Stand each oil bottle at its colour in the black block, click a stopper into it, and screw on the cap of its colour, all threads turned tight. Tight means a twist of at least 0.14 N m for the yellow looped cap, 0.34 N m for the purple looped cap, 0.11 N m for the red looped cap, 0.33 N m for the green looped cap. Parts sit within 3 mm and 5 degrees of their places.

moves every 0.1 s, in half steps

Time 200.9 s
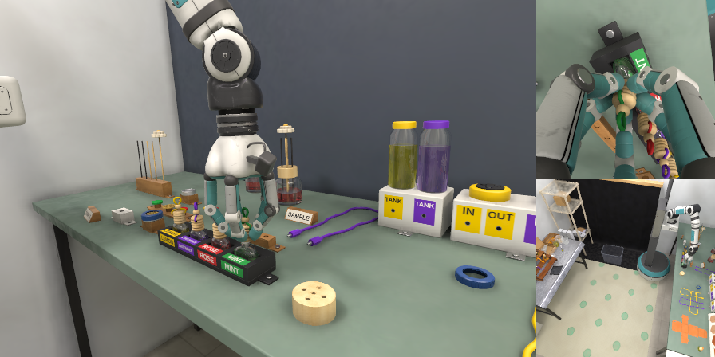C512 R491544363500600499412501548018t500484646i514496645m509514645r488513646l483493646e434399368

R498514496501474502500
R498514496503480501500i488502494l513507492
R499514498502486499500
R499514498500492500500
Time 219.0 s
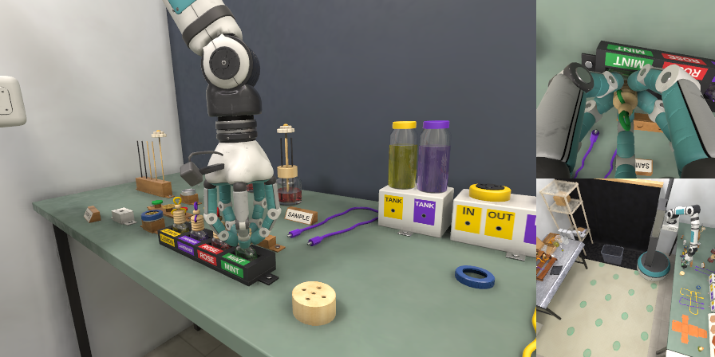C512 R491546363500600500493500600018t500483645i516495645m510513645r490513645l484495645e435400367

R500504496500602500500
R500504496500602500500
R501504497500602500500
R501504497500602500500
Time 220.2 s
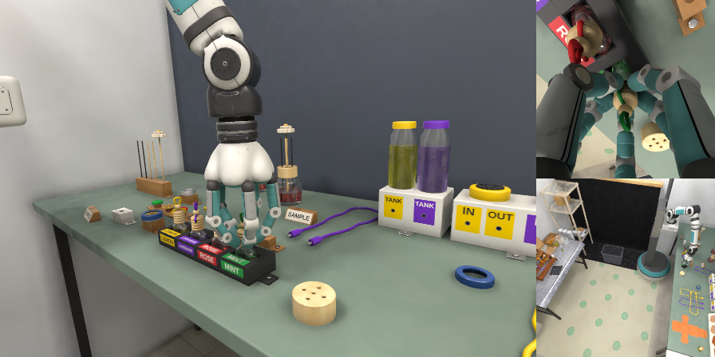C512 R491546363500600500574500433018t500483645i516495645m510513645r490513645l484495645e435400367

R499504498500602500500
R499504498498602501500
R501504497500602500500
R501504497500602500500
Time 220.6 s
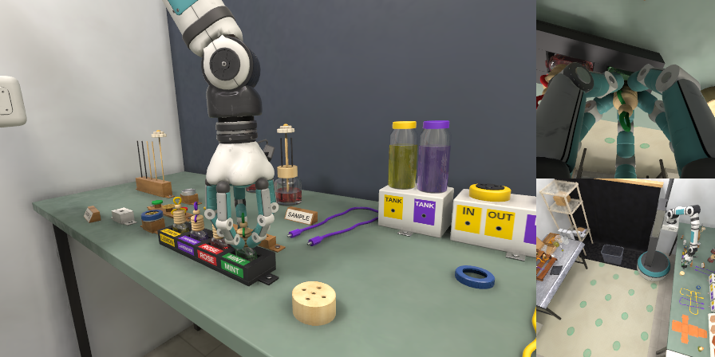C512 R491546363500600500507500400018t500483645i516495645m510513645r490513645l484495645e435400367

R501502497500602500500
R501502497500602500500
R501504497500602500500
R501504497500602500500
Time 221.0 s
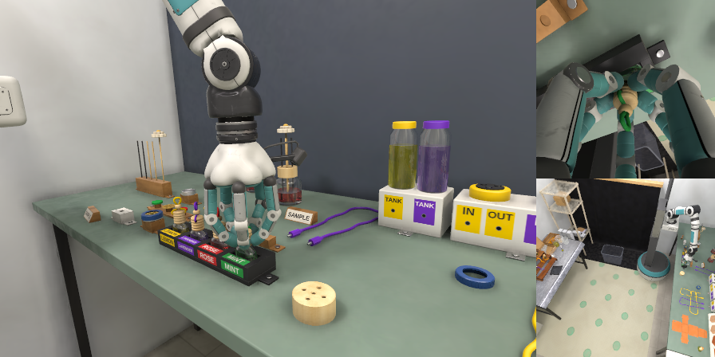C512 R491546363500600500436500423018t500483645i516495645m510514645r490513645l484495645e435400367

R501502497500602500500
R501502497500592500500
R501504497500576500500
R501504497500552500500
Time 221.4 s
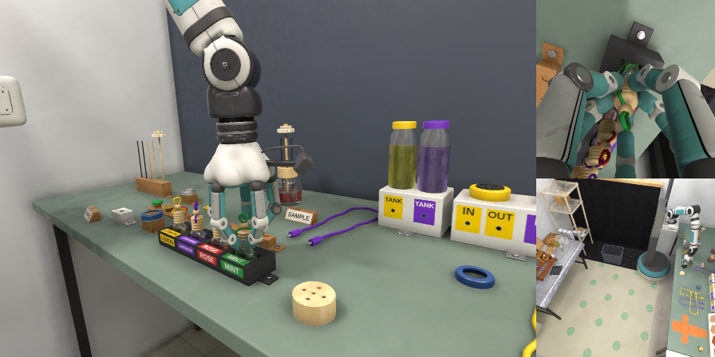C512 R491546363500600500402500480018t500483645i516495645m510514645r490513645l484495645e435400367

R500502496500524500500t500507496i490502495m494491495r506493495l509502496
Rt500506497i491502496m495493496r505494496l507502497
Ri492502496
hold
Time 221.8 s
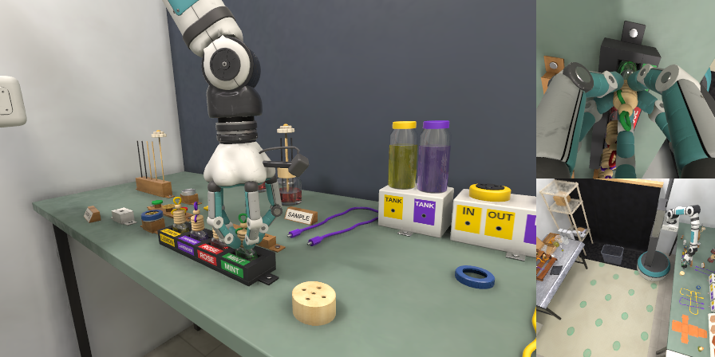C512 R491546363500600500400500490018t500483645i516495646m510514646r490514646l484495646e435400367

Rt500503498i496501498m498496498r503497498l504501498
R501500497t500501500i499500500m500499500r501500500l501500500
R501498497t500499500i501500500m500501500r500501500l499500500
R501494497m500501500r500501500
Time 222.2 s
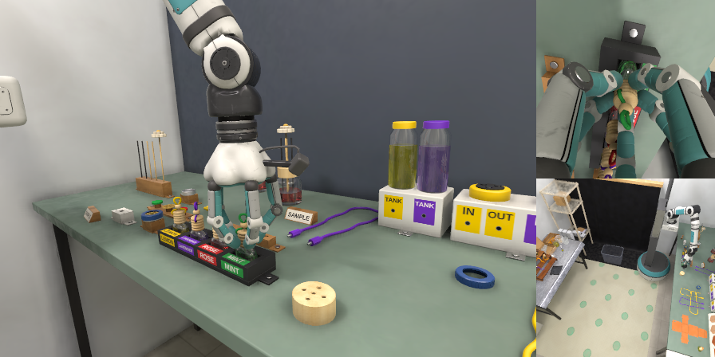C512 R491546363500600500401500490021t500481646i518494646m510515646r490515646l483494646e435400367

R499490498500490500500t500499499i501500499m500501499r499501499l499500499
R501484497500472500500m501501499
R501482497500446500500t500497500i503499500m502502500r498502500l497499500
R501486497502418499500i502499500
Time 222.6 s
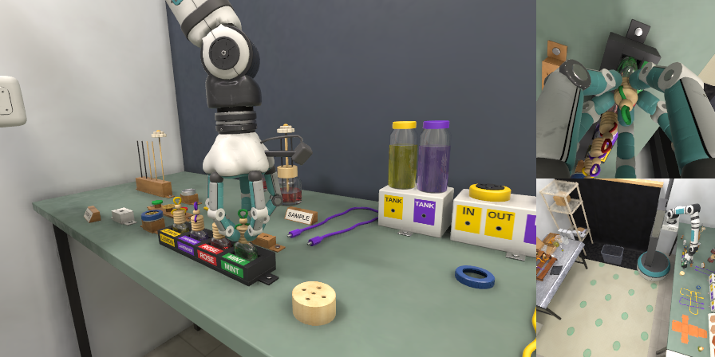C512 R491542363500600499405500469024t500480645i519494645m511516646r489516645l481494645e433398368

R501492497502402499500t500499500m501501500
R501498497500398500500t500499500i501499500m501502500r499502500l498499500
R501500497500398500500t500499501i502499501m502502501l498499501
R501502497500396500500t500498501r499502501
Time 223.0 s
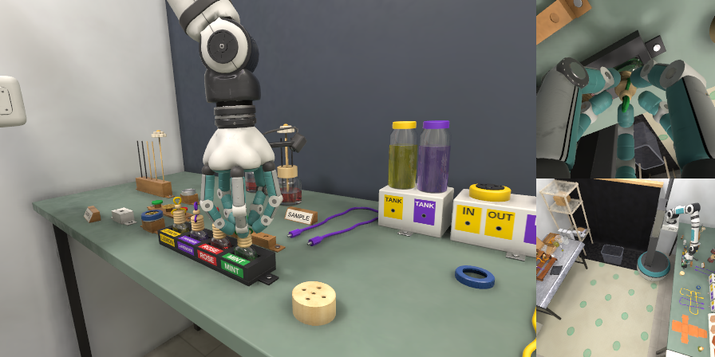C512 R491541363501600500452500413029t500478646i521493646m513518646r487518646l479493646e432397368

R500502496500396500500
R498502496501398502500
R501502497501398502500i501500500
R501504497500396500500
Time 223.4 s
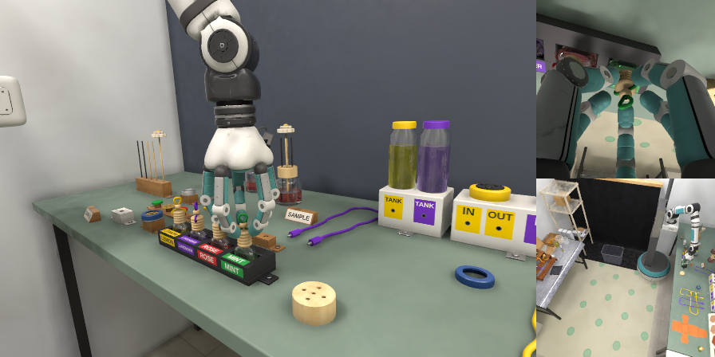C512 R491541363500600500526500404032t500476646i522493646m514519647r486519647l478493647e433397367

R501504497500396500500
R501502497500398500500
R501502497500398500500
R501502497500398500500
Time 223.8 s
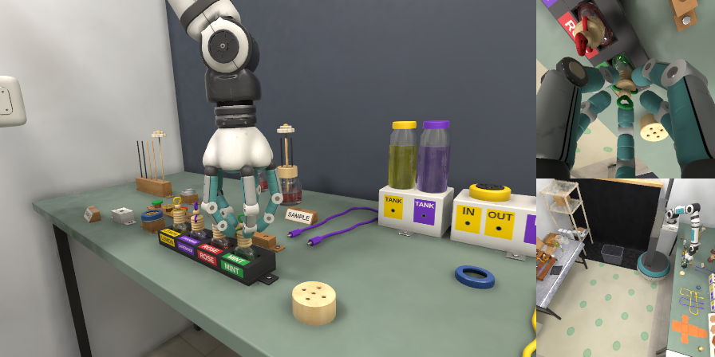C512 R491541363500600500586500449032t500476646i523493646m514519647r486519647l478493647e433397368

R501502497500396500500
R501502497500396500500
R501502497501398502500
R501502497501398502500
